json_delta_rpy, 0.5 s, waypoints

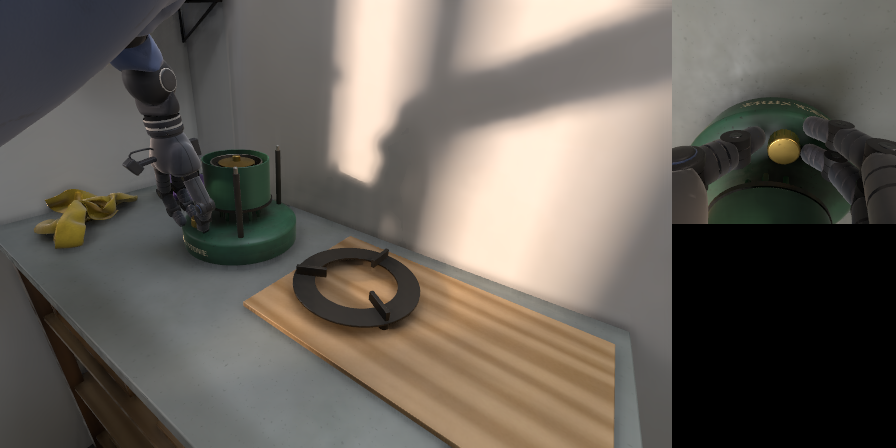R 623 242 922, 15 -1 -99, 8 100 0, 36, tips 0 -30 176, 15 28 178, -15 29 178. Camera 266 -331 1239, 75 48 -45, 56 -82 6

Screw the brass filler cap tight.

{"arm": {"position": {"x": 0.9, "y": -6.3, "z": 1.4}, "rotation": {"roll": -0.1, "pitch": 0.0, "yaw": 29.7}, "grip": 0.14, "thumb": {"thumb_x": 0.0, "thumb_y": 9.9, "thumb_z": -0.5}, "index": {"index_x": 0.0, "index_y": -9.9, "index_z": -0.2}, "middle": {"middle_x": 0.0, "middle_y": -5.1, "middle_z": -0.8}}}
